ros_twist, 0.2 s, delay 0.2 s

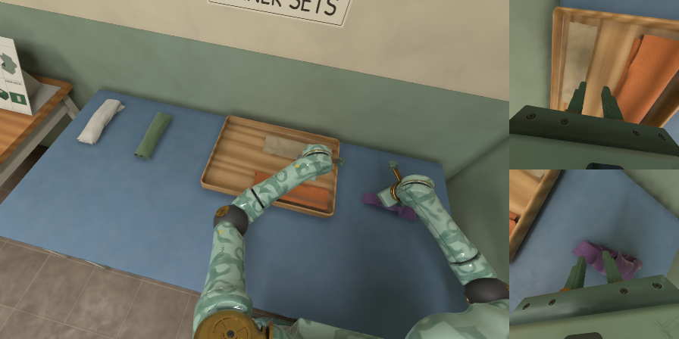R 624 -158 97, 45 -2 -89, 59 -74 32, 31. L 658 122 118, 52 -1 -86, -86 0 -52, 29. Base. Camera 118 232 874, 53 8 -85, 22 -97 5

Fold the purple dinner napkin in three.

right_twist: {linear: {x: -0.023, y: -0.032, z: -0.012}, angular: {x: 0.31, y: 0.02, z: -0.58}}
right_gripper: {position: 0.031}
left_twist: {linear: {x: 0.000, y: 0.000, z: 0.000}, angular: {x: 0.00, y: 0.00, z: 0.00}}
left_gripper: {position: 0.029}
cmd_vel: {linear: {x: 0.000, y: 0.000}, angular: {z: 0.00}}
